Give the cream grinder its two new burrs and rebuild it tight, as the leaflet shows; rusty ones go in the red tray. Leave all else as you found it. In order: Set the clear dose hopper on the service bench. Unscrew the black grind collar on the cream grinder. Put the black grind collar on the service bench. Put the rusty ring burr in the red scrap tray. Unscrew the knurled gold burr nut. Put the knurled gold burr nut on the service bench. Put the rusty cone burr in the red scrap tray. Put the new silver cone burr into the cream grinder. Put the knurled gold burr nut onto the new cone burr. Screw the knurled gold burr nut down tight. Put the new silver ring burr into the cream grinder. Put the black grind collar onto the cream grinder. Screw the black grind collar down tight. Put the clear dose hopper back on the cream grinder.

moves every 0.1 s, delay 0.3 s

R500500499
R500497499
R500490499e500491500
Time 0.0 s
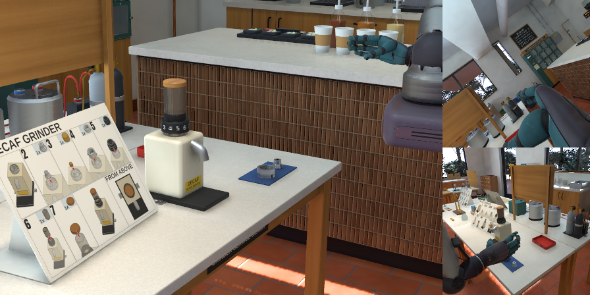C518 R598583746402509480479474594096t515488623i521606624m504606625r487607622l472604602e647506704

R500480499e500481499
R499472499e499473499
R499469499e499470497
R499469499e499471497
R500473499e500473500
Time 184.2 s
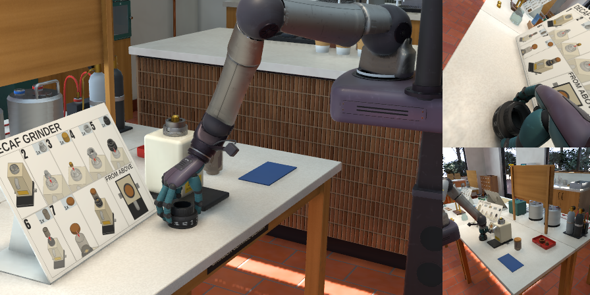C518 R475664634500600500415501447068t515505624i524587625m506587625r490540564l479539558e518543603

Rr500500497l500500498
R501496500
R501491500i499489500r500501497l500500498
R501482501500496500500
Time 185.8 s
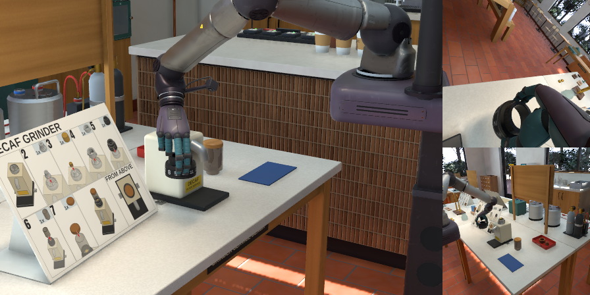C518 R474632637499600500524501403067t515506624i524588625m506588625r490542556l478542551e516534611

R499458516500435499500
R498460520500435499500
R498464524500435499500e513493480
R497469529501435499500e516494475
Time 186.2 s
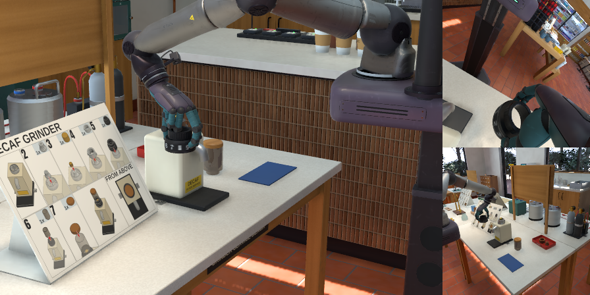C518 R474618642500600500585500447067t515506624i524588625m506588625r490542556l478542551e516531611

R496476533501435499500e520492473
R496483537501435499500e522502466
R497490540501435499500e524517458
R497496542501435499500e525532453
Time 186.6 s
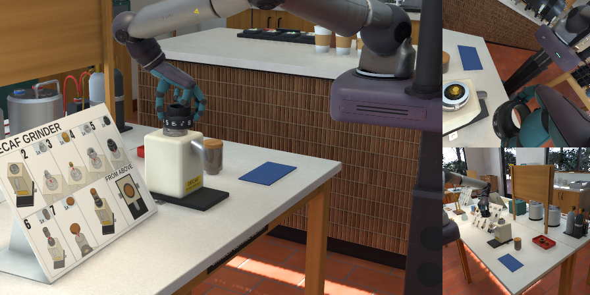C518 R472606650499600499598501520067t515506624i524588625m506588625r490542556l478542551e521528606

R496500543501435500500e524521462
R495502544501435500500
R496504544502436500500
R498509538502444500500
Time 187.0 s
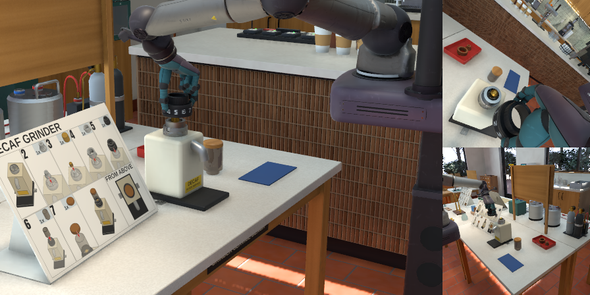C518 R471604663500600498557501582067t515506624i524588625m506588625r490542556l478542551e528531593

R499515530502456501500
R500518519502471501500
R500517510501484501500
R501512504
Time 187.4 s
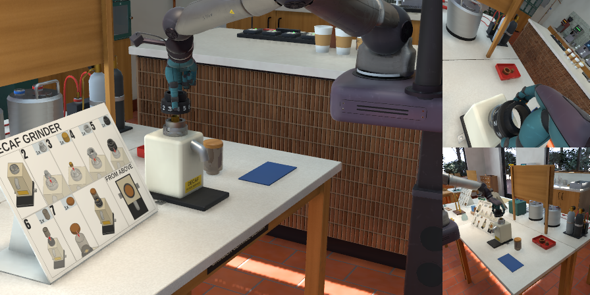C518 R469606677501600499490501599067t515506624i524588625m506588625r490542556l478542551e533525590

R501506501
hold
hold
hold
